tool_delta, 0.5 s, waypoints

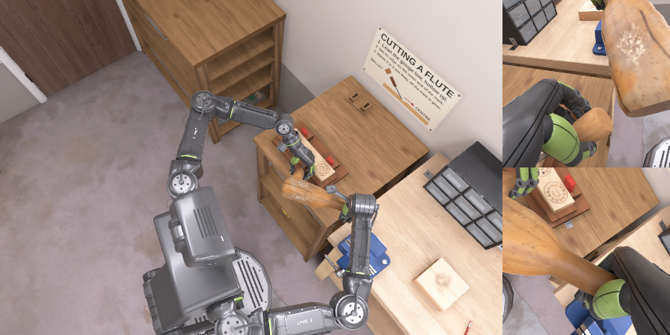R 292 1233 373, -24 92 -31, 47 39 79, 0, tips 13 52 118, 20 40 121, 5 35 118, -11 44 118, -28 47 108. L 156 1295 559, -16 90 -41, -95 -3 31, 32, tips 7 -22 124, 22 -68 125, 5 -69 125, -13 -68 122, -28 -66 109. Base. Camera 2278, -2 91 42, 100 2 0

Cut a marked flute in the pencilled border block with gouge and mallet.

R487469490503502489500t503526485i497480487m499500500r500500500l501500500 L501498499500500500485t511457484i499521493m499513495r501506498l500500500 B500500500
